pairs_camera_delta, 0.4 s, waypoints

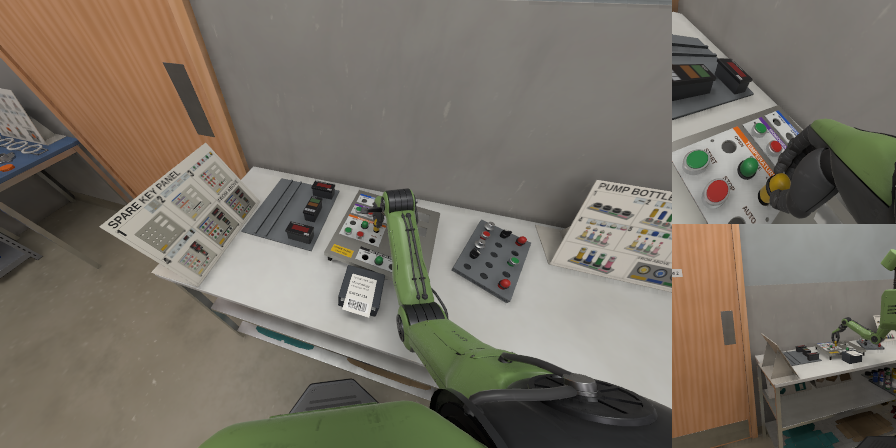R 147 -9 782, 0 64 77, 5 -77 64, 17, tips 15 31 124, 24 63 125, 6 63 126, -10 43 55. Base. Camera 701, 0 -65 -76

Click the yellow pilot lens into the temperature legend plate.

position x=+3 y=+3 z=+6 rotation rx=-0.5 ry=+0.3 rz=+1.0 grip=-15 thumb thumb_x=+1 thumb_y=+12 thumb_z=-3 index index_x=-1 index_y=-5 index_z=-2 middle middle_x=+0 middle_y=-6 middle_z=-2 ring ring_x=+0 ring_y=-1 ring_z=+1
